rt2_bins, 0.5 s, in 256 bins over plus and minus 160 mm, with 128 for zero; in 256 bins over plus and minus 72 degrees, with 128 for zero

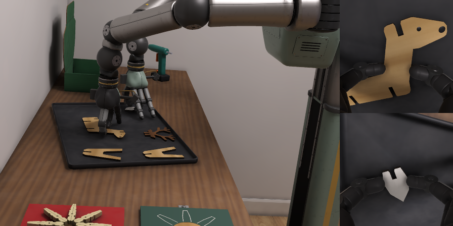R 553 -145 13, 0 0 -100, -51 86 0, 27, tips 0 -24 129, 23 97 134, 0 20 131, -23 95 136. L 639 89 9, 0 -1 -100, 17 99 -1, 30, tips 0 26 129, 23 -94 136, 0 -22 130, -23 -94 136. Base. Camera 588 1562 554, -9 -95 -30, -99 7 8

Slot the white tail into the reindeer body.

0 126 137 164 133 125 141 230 128 130 127 128 127 128 128 125 126 128 126 129 127 128 143 127 129 126 225 128 125 127 128 132 130 128 132 127 128 132 130 128 128 128
